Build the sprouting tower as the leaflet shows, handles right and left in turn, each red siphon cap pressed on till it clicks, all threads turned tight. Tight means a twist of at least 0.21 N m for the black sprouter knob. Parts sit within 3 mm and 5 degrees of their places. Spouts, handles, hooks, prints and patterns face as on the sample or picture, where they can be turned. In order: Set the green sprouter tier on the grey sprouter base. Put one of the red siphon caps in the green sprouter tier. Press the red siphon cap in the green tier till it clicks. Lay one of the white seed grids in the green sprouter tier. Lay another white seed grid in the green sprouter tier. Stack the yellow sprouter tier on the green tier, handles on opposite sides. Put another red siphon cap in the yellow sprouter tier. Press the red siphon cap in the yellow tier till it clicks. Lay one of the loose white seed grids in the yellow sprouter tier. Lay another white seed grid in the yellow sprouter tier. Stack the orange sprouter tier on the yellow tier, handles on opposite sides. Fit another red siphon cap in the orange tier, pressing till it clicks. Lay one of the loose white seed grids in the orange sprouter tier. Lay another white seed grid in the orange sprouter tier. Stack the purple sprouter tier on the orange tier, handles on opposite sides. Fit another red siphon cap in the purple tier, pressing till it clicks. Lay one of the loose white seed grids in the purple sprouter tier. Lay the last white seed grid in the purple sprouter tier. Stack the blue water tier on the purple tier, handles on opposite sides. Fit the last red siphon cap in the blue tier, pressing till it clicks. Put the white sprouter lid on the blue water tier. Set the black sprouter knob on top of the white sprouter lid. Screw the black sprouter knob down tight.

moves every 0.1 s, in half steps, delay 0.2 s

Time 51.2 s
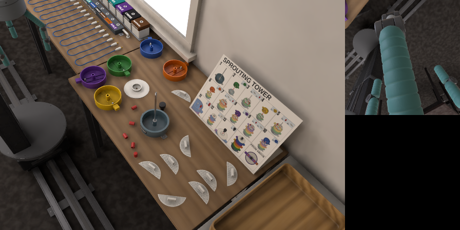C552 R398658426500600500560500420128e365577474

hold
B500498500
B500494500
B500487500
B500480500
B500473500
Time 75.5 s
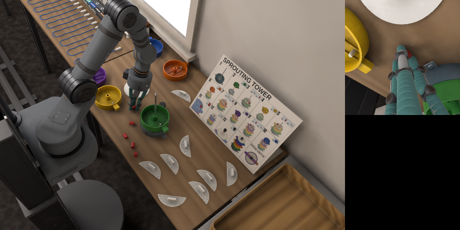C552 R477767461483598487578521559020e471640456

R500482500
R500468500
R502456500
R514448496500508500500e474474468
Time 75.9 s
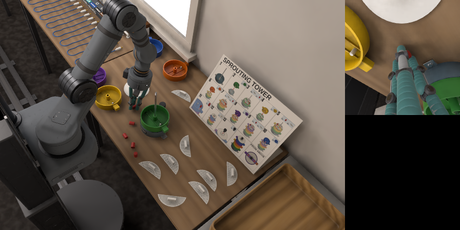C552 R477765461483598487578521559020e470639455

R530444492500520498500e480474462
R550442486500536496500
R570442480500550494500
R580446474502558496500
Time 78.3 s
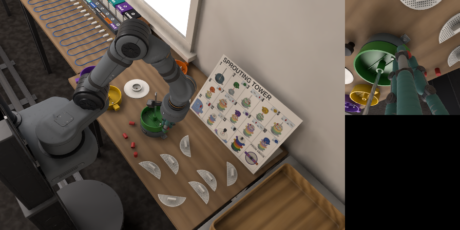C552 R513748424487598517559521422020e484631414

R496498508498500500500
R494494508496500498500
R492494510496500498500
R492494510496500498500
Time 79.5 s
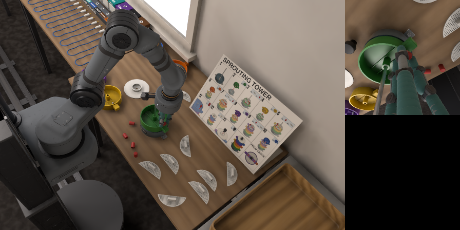C552 R510747428493599510560512421020e476629421

R494508508498498500500
hold
hold
R500498502
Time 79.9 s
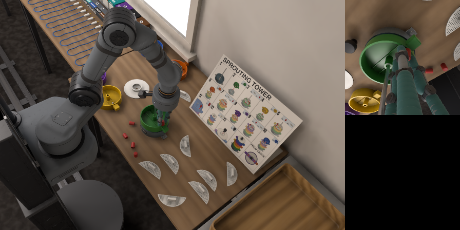C552 R508747430495600507560509420020e474628423

R500494502500494502500
R498492502502482502500
R494494504504472504500
R492498506506468506500
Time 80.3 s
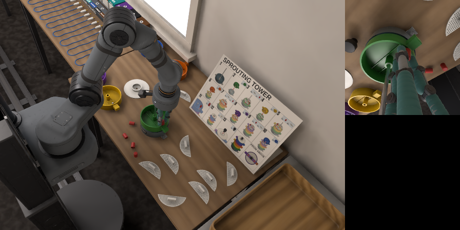C552 R508747430494600507562509422020e474628423

R492502506506466508500
R492506504506466506500
R494510504506468506500
R496516504504482504500
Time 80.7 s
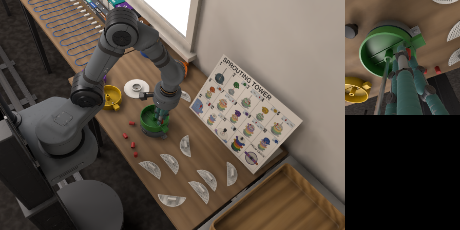C552 R507746431488599508577514438019e476629422

R500518502500494500500
R500516500
R498510500
R500508500
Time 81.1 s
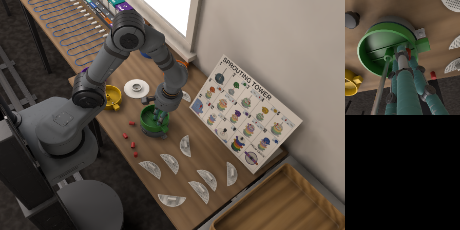C552 R506749432484598509585518451019e480630422

R500508500500502500500
R502508498
R502506498500502500500
hold
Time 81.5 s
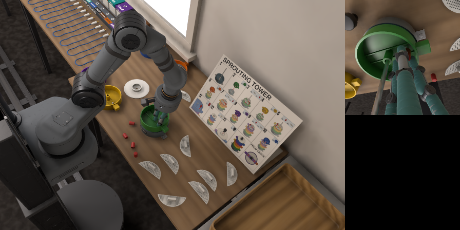C552 R506751432485598509585517450019e481631423

hold
hold
R498500500500500500510
R498502500500500500503
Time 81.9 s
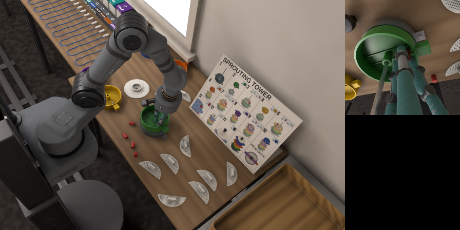C552 R506752432485598509585517450019e482632423

hold
hold
R500500500500498500500
R498500502502484502500
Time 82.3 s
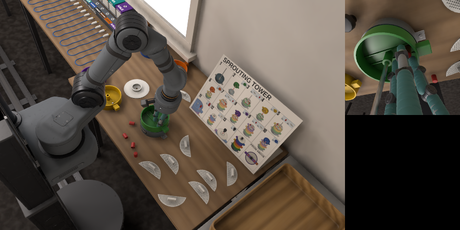C552 R506752432485598509585517449023e482632423

R494496502504472504500
R494488502504480502500
R498482500
R498486500
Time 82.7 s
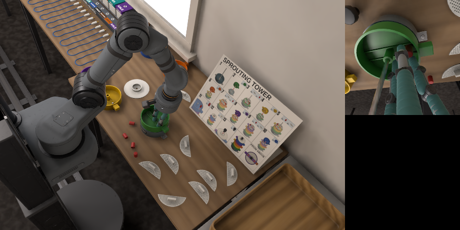C552 R505752432482598508590520461023e483632423

hold
R500500500500500502500
hold
hold
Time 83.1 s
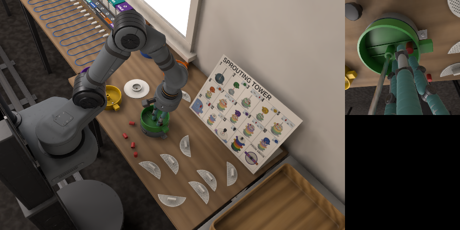C552 R505750432482598509590520462023e481631422

R504502502502500496484
R510502506506500492500
R510502508508502490500
R510504506506502490500
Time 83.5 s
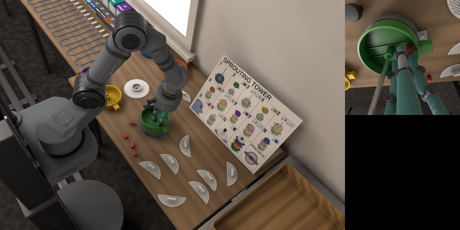C552 R505750432484598510591519462019e481631422

R506508502
R502510502
hold
hold
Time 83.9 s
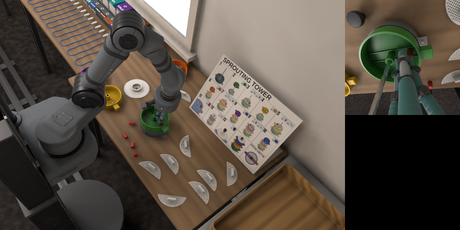C552 R507751433489598513591515462003e480630421

R500512502
R500516500
R500520502
R500522502
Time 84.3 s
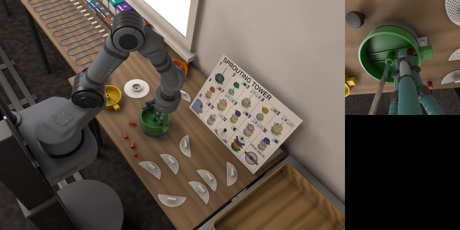C552 R507751433489599513591515462003e480630422

R502522502
hold
R502514502
R502506502
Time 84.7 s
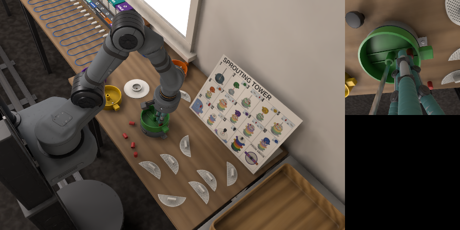C552 R507751433490599513591515462003e480630422

hold
R502506500
hold
hold
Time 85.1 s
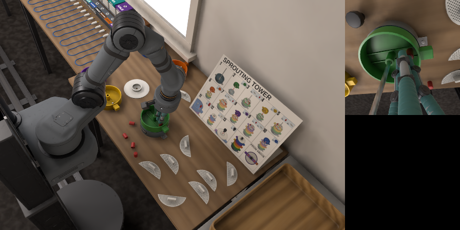C552 R507751433489599513591515462003e480630422

R502494500502500500521
R502480500
R500464500
R500456496
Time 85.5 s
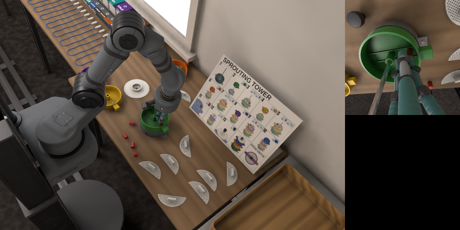C552 R507750433489598514591515462004e480630421

R508464474502500502500
R518482446504500504500
R528508418508500506500e544514448
R532532404510500508500
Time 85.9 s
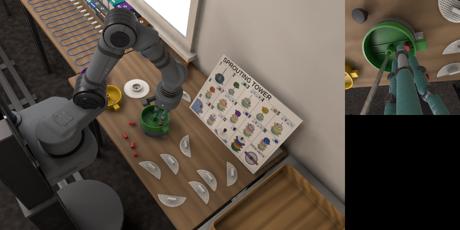C552 R508742430489598515591516462024e475627419

R532544400508500508500
R534544402508500506500
R532544402508500506500
R530542408506500504500
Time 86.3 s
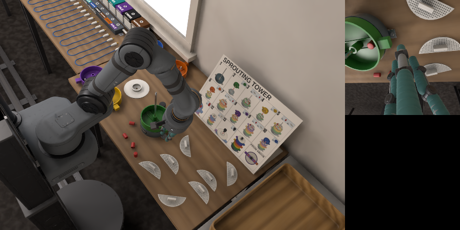C552 R515749410483596521590524464024e488631406

R524532428504500502500
R516522450504500502500
R508512476
hold
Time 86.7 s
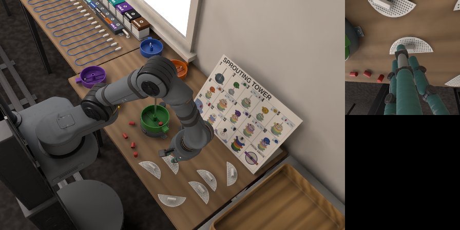C552 R521757392480594527589529465024e501640389

hold
hold
hold
hold
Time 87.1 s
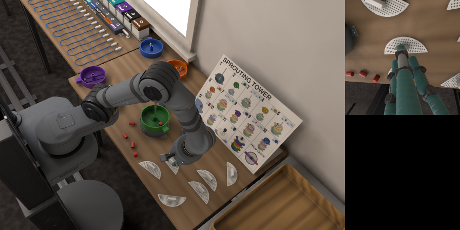C552 R521758390479594527589529465024e503642385

R496516504
R492532508
R490536510
R494530508
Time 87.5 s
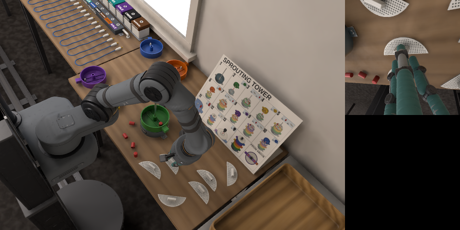C552 R521760391479594527589529465024e503642386

R496516506
hold
R500500500
hold
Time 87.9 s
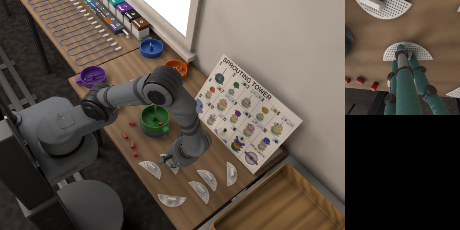C552 R520765392479594527589529465024e506645385

R500500500500500500486
hold
hold
hold
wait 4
